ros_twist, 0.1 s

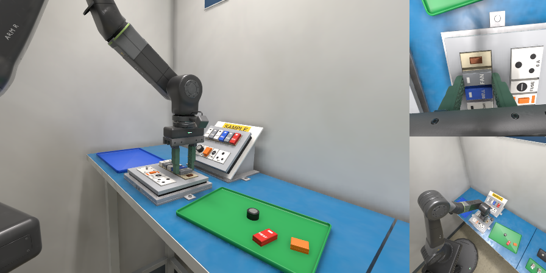R 454 -298 51, 0 0 -100, -90 43 0, 41. Camera -59 -587 248, 90 40 -17, 41 -91 4

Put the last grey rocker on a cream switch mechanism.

twist: {linear: {x: -0.002, y: 0.003, z: -0.023}, angular: {x: 0.00, y: 0.00, z: 0.00}}
gripper: {position: 0.031}
